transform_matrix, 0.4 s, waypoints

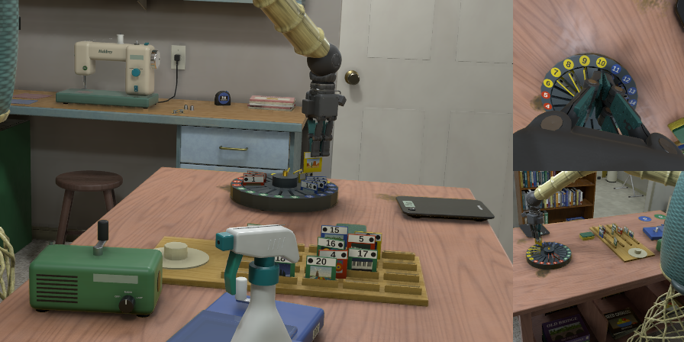R 950 45 887, 0 0 -100, 5 -100 0, 2. Base. Camera -16 -1784 1271, 39 90 -21, 92 -39 4
matrix: 0.999 0.050 -0.002 0.950 0.050 -0.999 -0.003 0.045 -0.002 0.003 -1.000 0.887; gripper: 0.002
base: 0.000 0.000 0.000

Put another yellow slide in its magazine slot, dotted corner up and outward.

matrix: 0.997 0.076 0.007 0.949 0.076 -0.997 0.002 0.044 0.007 -0.002 -1.000 0.882; gripper: 0.000
